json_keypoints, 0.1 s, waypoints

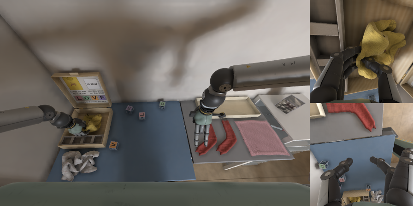R 408 -215 1061, -1 0 -100, -100 0 1, 42, tips 0 -31 145, 23 99 132, 0 29 146, -23 101 131. L 470 478 880, 21 1 -98, 98 4 21, 1, tips 0 7 143, 23 -6 144, 0 -12 147, -23 -6 145. Base. Head 0 52. Camera 130 1 1618, 61 0 -79, 0 -100 0
{"right": {"points": [409.4, -214.8, 1181.1, 439.5, -215.2, 1060.8, 377.4, -215.2, 1061.3], "thumb": [0.0, -31.0, 144.8], "index": [23.0, 99.3, 132.1], "middle": [0.0, 28.8, 146.3], "ring": [-23.0, 100.9, 130.8]}, "left": {"points": [444.7, 477.0, 996.8, 480.4, 478.4, 881.8, 460.3, 477.6, 877.4], "thumb": [0.0, 6.7, 142.7], "index": [23.0, -5.6, 144.3], "middle": [0.0, -11.6, 146.7], "ring": [-23.0, -6.2, 144.6]}, "base": [0.0, 0.0, 0.000], "head": [0.000, 0.909]}

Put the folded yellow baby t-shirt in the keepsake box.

{"right": {"points": [409.1, -214.6, 1181.1, 439.4, -215.3, 1060.9, 377.4, -215.1, 1061.2], "thumb": [0.0, -30.2, 144.4], "index": [23.0, 102.9, 128.8], "middle": [0.0, 29.2, 146.4], "ring": [-23.0, 102.2, 128.9]}, "left": {"points": [452.5, 478.1, 1003.6, 482.7, 479.1, 887.0, 463.0, 478.4, 883.6], "thumb": [0.0, 5.7, 142.7], "index": [23.0, -7.6, 145.3], "middle": [0.0, -7.6, 145.7], "ring": [-23.0, -8.2, 145.6]}, "base": [-0.2, 0.3, 0.000], "head": [0.000, 0.920]}
